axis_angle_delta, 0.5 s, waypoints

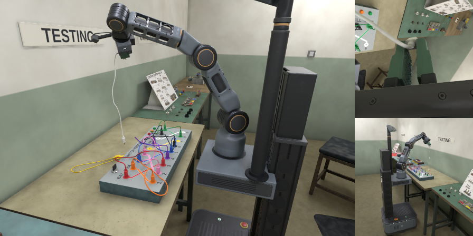R 532 101 473, 31 -66 -68, 50 -49 71, 11. Base. Camera 35 958 532, 27 -90 -34, -96 -29 2

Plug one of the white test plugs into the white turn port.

position: 0.0 0.0 0.0; gripper: 0.0
base: 0.0 0.0 0.0
